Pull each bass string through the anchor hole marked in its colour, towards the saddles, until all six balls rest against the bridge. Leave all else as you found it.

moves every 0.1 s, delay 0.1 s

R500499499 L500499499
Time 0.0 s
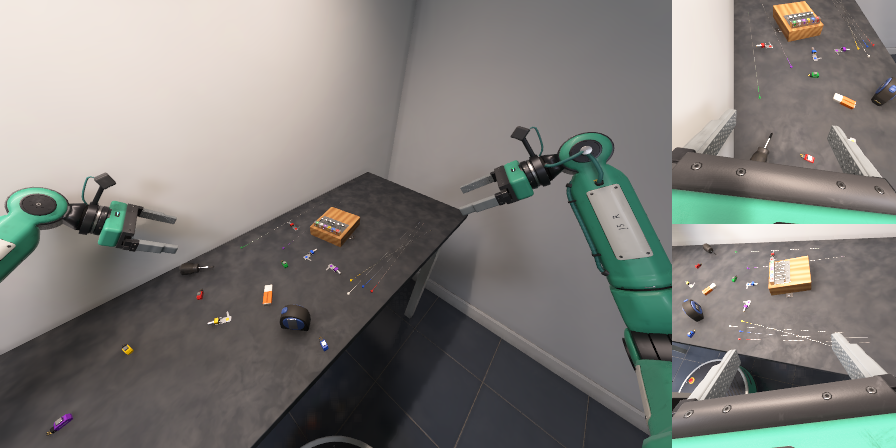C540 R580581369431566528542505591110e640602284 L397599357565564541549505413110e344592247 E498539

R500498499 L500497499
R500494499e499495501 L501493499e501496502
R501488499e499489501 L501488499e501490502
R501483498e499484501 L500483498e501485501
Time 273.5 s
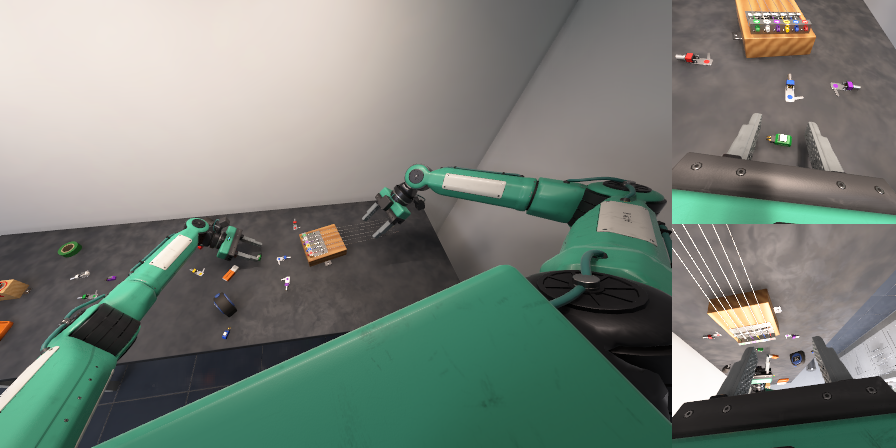C552 R527649360440577476537500407066e632582318 L429679357581559502502500400065e385617267 E478551

L505468485500487502500
L506466482500485502500
L507466481500484502500e468491465
L508466482500484502500
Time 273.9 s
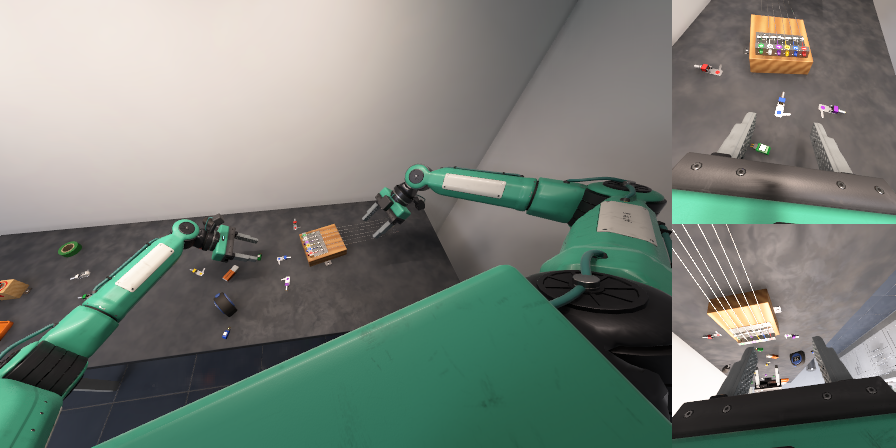C552 R527649360440577476537500407066e632582318 L432665350576562519524500403065e370615250 E478551

L508466482499484502500
L506471484499487501500
L504480488500491500500
L502489493500495500500
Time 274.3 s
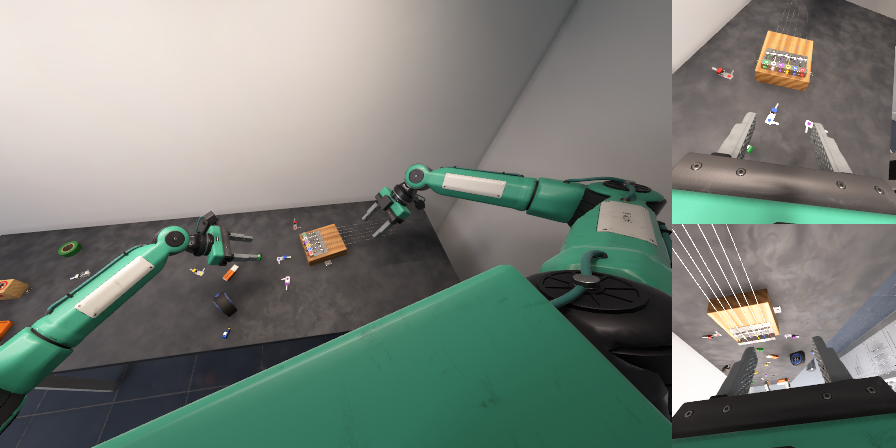C552 R527648360440577476537500407066e632582319 L435653344569564533543500410065e361610240 E478551

hold
hold
hold
hold
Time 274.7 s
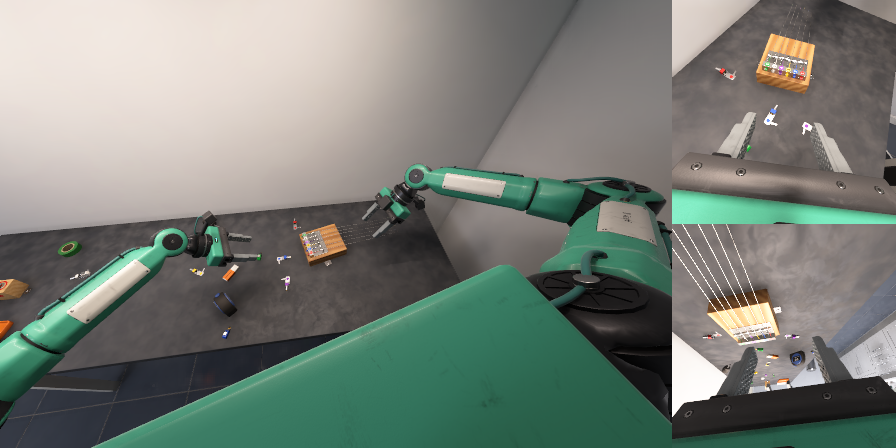C552 R527649360440577476537500407066e632582318 L435653343568565534544500410065e360609239 E478551

hold
R500499498
L500499499
hold
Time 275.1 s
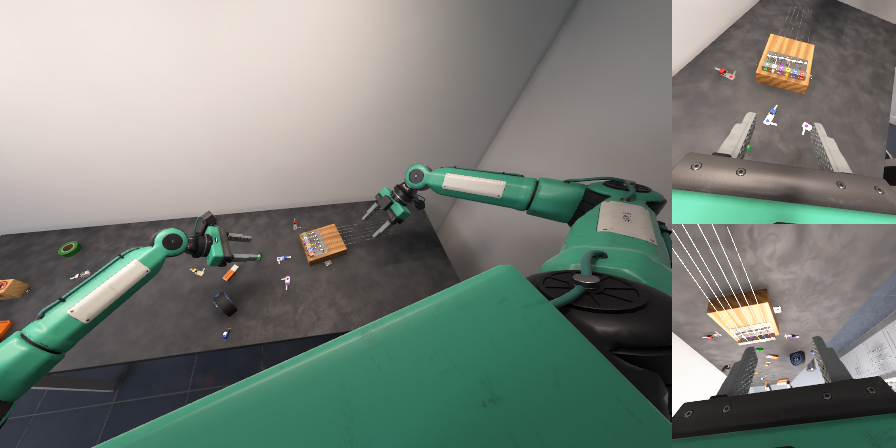C552 R527648360440577476537500407066e632582318 L435653344568565534544500410065e361609239 E478551

hold
hold
hold
hold
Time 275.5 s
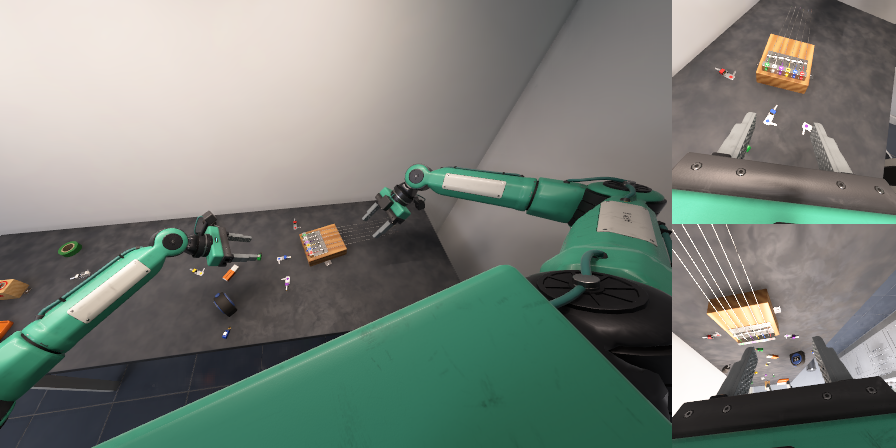C552 R527649360440577476537500407066e632582318 L435653344568565534544500410065e360609239 E478551

done
